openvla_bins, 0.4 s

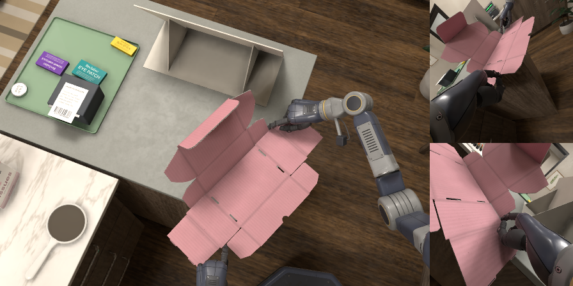R 229 -49 1312, -25 31 92, -96 -18 -20, 0, tips 33 78 94, 29 110 121, 6 40 64, -10 37 58, -22 37 54. L 9 354 1166, 1 14 99, -10 99 -14, 0, tips 32 -78 94, 29 -111 122, 5 -40 64, -10 -38 59, -22 -38 55. Base. Camera 2096, 0 -34 -94

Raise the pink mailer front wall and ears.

128 128 128 128 128 128 0 128 128 128 128 128 128 128 128 128 128 128 128 128 128 128 128 128 128 128 128 128 0 128 128 128 128 130 129 128 128 128 128 128 128 128 128 128 131 141 122
